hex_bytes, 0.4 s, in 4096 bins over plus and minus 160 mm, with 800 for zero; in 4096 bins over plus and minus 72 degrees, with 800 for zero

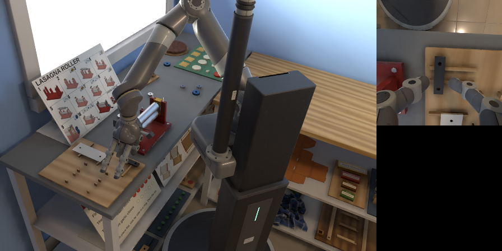R -154 952 1006, 0 100 0, -45 0 -89, 31, tips 0 -29 176, 30 124 157, 0 26 178, -30 125 157. Base. Camera 1870, 5 62 79, 100 -8 0

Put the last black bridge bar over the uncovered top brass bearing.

80080B839804805800CCA800800800800800800800800800800800800800800800
